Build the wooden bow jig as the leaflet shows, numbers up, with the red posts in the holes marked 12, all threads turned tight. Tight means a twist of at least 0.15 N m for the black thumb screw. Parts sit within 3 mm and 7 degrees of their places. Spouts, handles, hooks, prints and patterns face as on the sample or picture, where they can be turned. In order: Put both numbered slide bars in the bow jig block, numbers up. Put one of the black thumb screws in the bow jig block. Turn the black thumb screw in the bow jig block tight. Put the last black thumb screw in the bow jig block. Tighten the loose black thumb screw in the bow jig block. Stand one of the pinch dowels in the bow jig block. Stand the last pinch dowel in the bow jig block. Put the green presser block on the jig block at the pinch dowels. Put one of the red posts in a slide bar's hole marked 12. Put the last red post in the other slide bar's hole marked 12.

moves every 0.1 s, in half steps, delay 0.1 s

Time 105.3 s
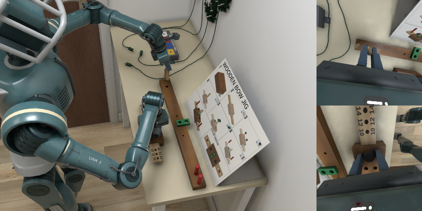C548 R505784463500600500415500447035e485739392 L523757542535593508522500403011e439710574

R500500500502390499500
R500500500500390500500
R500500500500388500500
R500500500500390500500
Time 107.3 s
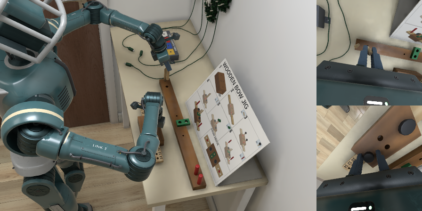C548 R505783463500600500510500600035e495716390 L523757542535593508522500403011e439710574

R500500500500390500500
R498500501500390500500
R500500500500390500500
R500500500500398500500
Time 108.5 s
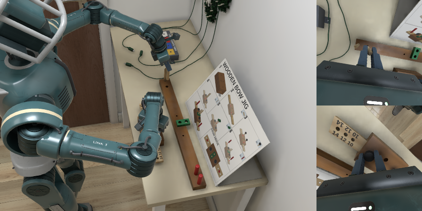C548 R506783463500600500411500545025e496713390 L524757542535593508522500403011e439710574

hold
R498500501500546500500
R498500501500590500500
R496500502500610500500
R496500502501610502500
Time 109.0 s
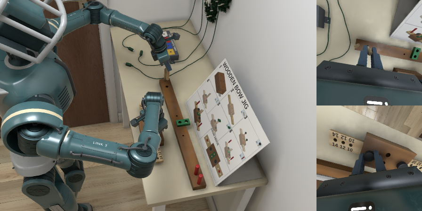C548 R506784463500600500445500583025e496714390 L524757542535593508522500403011e439710574

R496500502501612502500
R496500502500612500500
R497500503503612501500
R495500504503612501500e493524499
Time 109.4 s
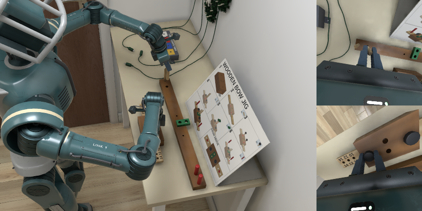C548 R506784462500600500522500598025e495717390 L524757542535593508522500403011e439710574

R495500504502612499500
R495500504503612501500
R496500506503612501500
R498500505503610501500
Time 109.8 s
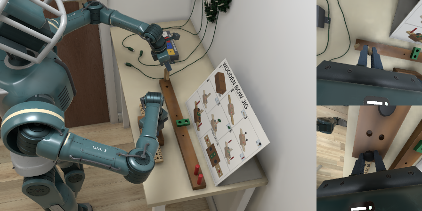C548 R506784462500600499586501551025e493721389 L523757542535593508522500403011e439710574

R498500505502610499500
R499500507502612499500
R499500507502612499500
R501500506504610498500
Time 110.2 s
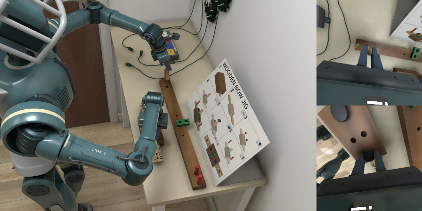C548 R505784462499600499596500474025e492725389 L523757542535593508522500403011e439710574

R501500506504612498500
R501500506501612497500
R502500505501614497500
R502500505501612497500
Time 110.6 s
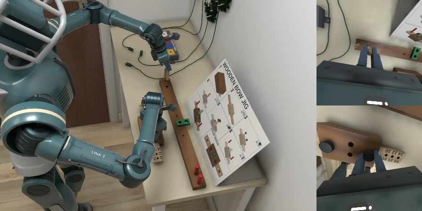C548 R505784463499600500548500412025e490730389 L523757542535593508522500403011e439710574

R502500504501612497500
R503500503501612497500
R503500503500612500500
R503500503500612500500
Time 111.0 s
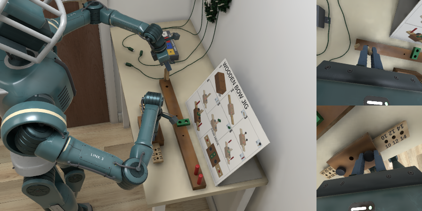C548 R505784463500600500470500404026e488735390 L523757542535593508522500403011e439710574

R501500502502616499500
R501500502502616499500
R501500502500616500500
R502500499500608500500
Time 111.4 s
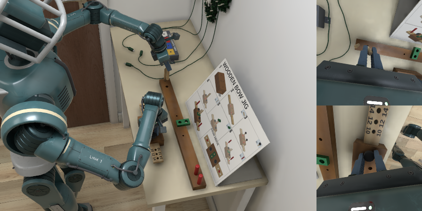C548 R505784463500600500410500456026e485740392 L523757542535593508522500403011e439710574

R502500499500570500500
R500502500500528500500
hold
hold
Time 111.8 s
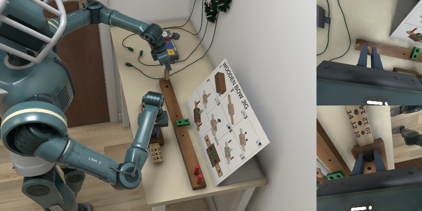C548 R505783463500600500401500485025e483742393 L523757542535593508522500403011e439710574

R500502500500502500514 L495500485
R500498500 L490500463500502500500
R500484500 L483502429500504500500
R502464499500500500487 L477502401500506500500e530502478
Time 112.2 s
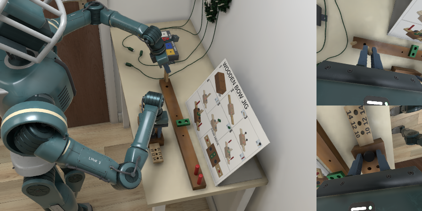C548 R505782463500600500401500486039e483742393 L521757534535593508521500402011e441711573

R505444496499496498500 L473502387500508500500
R512430488501486497500e522462490 L471500382500508500500
R537442466500458491500e526446460 L471500382498506501500
R565464440500430485500e521444434 L472502379498506501500
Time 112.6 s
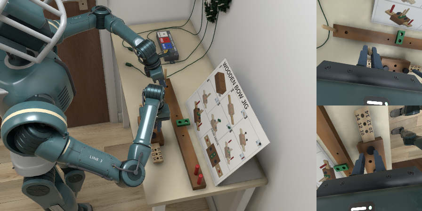C548 R509770460503600500404503472024e488734390 L516758510535593506516500401011e450712565

R582478424498414481500 L472502379500508500500
R585480420495408478500 L472502383500508500500
R585480420489406476500 L474504393498508501500
R587480419485406476500 L476510408498506501500
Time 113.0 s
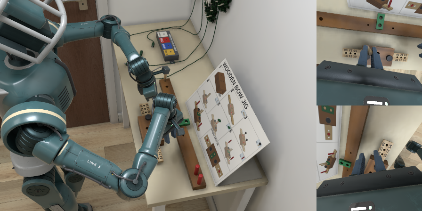C548 R527765443517598504443513419024e488724373 L510759485535593504511500401011e461714550

R587482419483406477500 L485520441
R584484423480408476500 L495526474499502498500
R573496432481420478500 L499518494
R558512448483438481500
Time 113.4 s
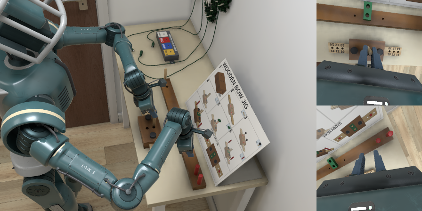C548 R546763426531595507511504401024e485718362 L508763476536593503509500400011e463717545

R534526469489464490500
R512532488496486495500 L501500502
R502522499
hold
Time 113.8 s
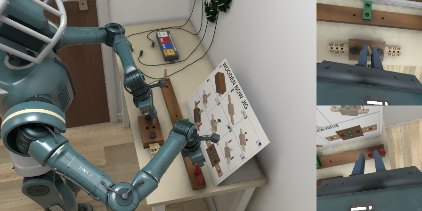C548 R549768423534594508522500402024e484719360 L508763477536593503509500400011e463717545

hold
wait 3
R499500503
hold
hold
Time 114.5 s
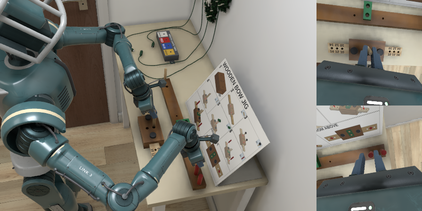C548 R549768423534594508521500402024e484719360 L508763477536593503509500400011e463717545

hold
R499514498 L500504500
R498532496498500501500 L500506500
R498546496 L500510500
R497552499 L500510500501498502500
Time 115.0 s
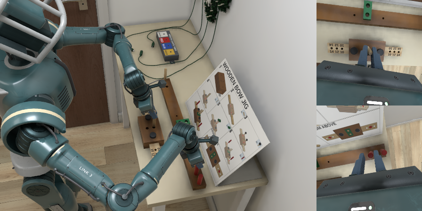C548 R549772423534594507521500402024e483721360 L508764477536593503509500400011e463718545

R498548501 L500514500
R500538500 L500516500500500500500
R502520499 L498520501
L498530501
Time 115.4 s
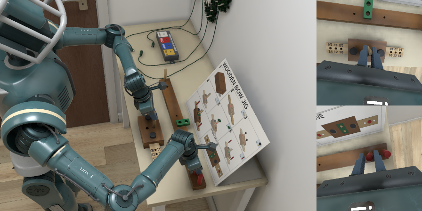C548 R548781423534594507521500402024e483724361 L508766477536593504510500400011e463719545

R500502500 L498536501
L500542500
L500544500
L500540500
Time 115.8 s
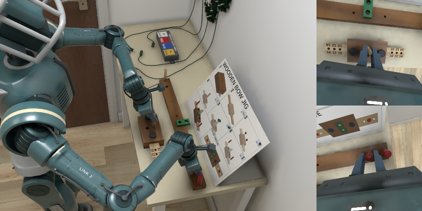C548 R548782423534594507521500402024e482724361 L508770477537593504510501400011e462721544

L498532501
hold
hold
hold
